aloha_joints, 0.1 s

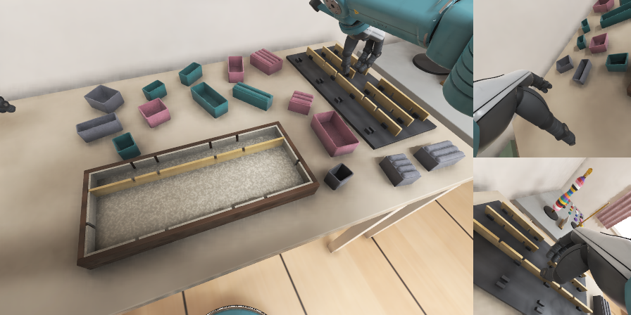R joints 111 14 -106 39 -117 89 -84, 733 -307 72, 3 -8 -100, 35 -93 8, 24, tips 15 27 124, 21 66 126, 5 67 125. L joints 15 71 29 125 72 -91 24, 456 427 126, 0 0 -100, -100 0 0, 96, tips 15 12 123, 21 -106 124, 4 -106 125. Torso joints 172. Base. Head 0 54. Camera 203 0 394, 59 0 -81, 0 -100 0
[0.267, 1.236, 0.506, 2.175, 1.261, -1.593, 0.415, 1.00, 0.015, 0.012, 0.123, 0.021, -0.106, 0.124, 0.004, -0.106, 0.125, 1.936, 0.242, -1.849, 0.682, -2.039, 1.552, -1.473, 0.25, 0.015, 0.027, 0.124, 0.021, 0.066, 0.126, 0.005, 0.067, 0.125, 0.172, 0.000, 0.000, 0.000, 0.000, 0.941]

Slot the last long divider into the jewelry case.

[0.267, 1.235, 0.505, 2.175, 1.261, -1.592, 0.415, 1.00, 0.015, 0.012, 0.123, 0.021, -0.106, 0.124, 0.004, -0.106, 0.125, 1.925, 0.245, -1.853, 0.692, -2.045, 1.542, -1.459, 0.24, 0.015, 0.029, 0.124, 0.021, 0.064, 0.126, 0.004, 0.065, 0.125, 0.172, 0.000, 0.000, 0.000, 0.001, 0.941]
